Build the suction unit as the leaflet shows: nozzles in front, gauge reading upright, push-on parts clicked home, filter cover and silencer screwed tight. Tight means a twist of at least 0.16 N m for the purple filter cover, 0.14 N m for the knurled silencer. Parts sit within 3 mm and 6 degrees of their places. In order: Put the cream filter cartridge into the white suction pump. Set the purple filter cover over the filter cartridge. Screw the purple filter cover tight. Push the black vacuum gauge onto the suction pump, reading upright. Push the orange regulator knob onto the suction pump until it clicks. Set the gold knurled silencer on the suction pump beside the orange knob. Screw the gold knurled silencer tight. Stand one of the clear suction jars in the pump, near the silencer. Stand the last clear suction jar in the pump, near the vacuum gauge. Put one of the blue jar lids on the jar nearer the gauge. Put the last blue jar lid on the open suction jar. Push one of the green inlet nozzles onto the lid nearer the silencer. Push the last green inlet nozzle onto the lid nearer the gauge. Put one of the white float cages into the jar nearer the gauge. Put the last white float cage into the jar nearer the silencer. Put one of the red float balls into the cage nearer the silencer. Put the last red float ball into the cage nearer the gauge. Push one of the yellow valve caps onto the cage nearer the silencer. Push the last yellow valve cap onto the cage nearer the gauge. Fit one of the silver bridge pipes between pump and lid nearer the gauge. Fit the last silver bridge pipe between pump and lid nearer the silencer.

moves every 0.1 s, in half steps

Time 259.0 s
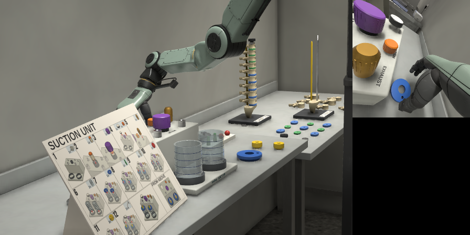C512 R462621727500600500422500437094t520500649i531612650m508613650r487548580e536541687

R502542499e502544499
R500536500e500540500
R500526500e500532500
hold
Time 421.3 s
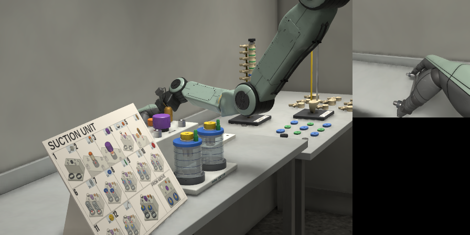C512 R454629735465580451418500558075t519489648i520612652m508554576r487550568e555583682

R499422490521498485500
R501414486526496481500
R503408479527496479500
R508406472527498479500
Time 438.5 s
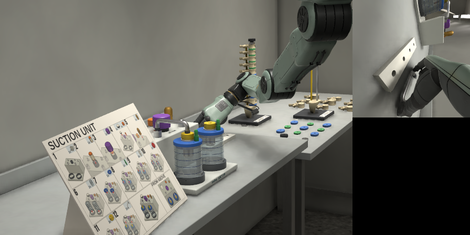C512 R520639791445576534448501415081t519490647i520627648m508553590r487549580e580580716

hold
Ri500499500
Ri500499500
hold
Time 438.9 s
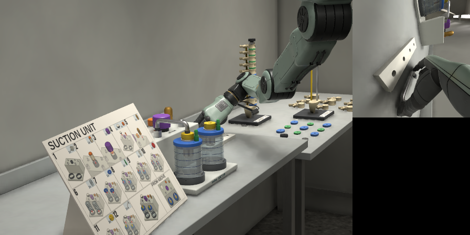C512 R520639791445576534448501415081t519490647i520627647m508553590r487549580e580580716

Rt503502501i500499501
hold
Ri500498501
Ri500498501
Rt504502500i500498501
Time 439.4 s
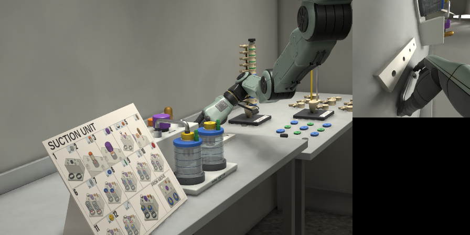C512 R520639791445576534448501415081t519490648i520627648m508553590r487549580e580580716

Ri500498501
Ri500498501
hold
Rt501510503i500497501
Rt500512502i500496501
Rt500510501
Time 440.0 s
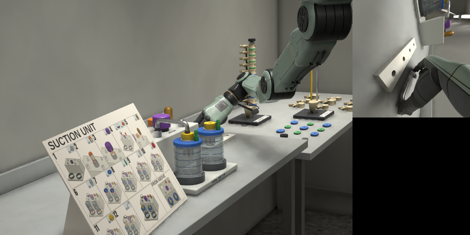C512 R520639791445576534448501415074t518495649i519623649m508553590r487549580e580580716

Rt501503500i500496501
Rt502503501i500492502m500500499r500500499
Rt503510502i501486503m500500496r500500497
Rt503517502i501481504r500500496
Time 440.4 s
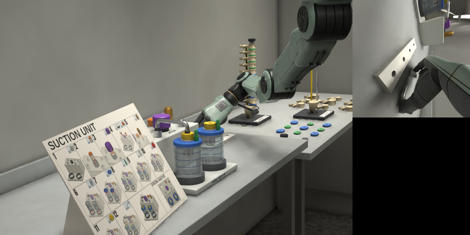C512 R520639791445576534448500415072t518496648i519621649m508553588r487549579e580580716

Rm500500496
Rt502519502i501483503m500500496r500500497
Rm500500496r500500497
Rm500500496r500500497
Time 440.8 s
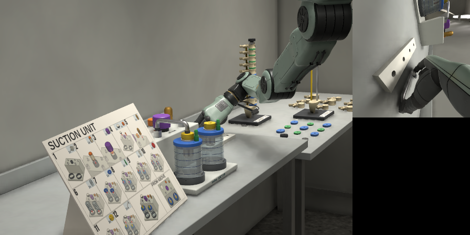C512 R520639791445576534448500415071t517496648i519620650m508553583r487549574e580579716

Rt503518502m500500496r500501497
Rm500500496r500501497
R499500498
R499486498499502498500m500501497r500501497
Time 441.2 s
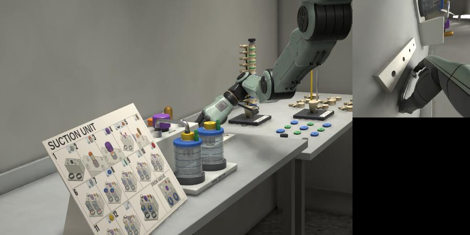C512 R520639791445576534448500415071t518496649i519620650m508553578r487550571e580580716

R496470495496504495500
R492466488492512494500
R487472479487518490500t500519501r500501499
R484474475484522487500
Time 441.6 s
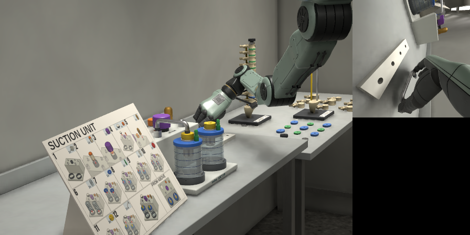C512 R519633789450580534442499418071t520496649i519620650m508554576r487550568e579585712

R482474473483524486500
R482476473481524487500t499518501
R482478473480524488500
R484478472478524490500
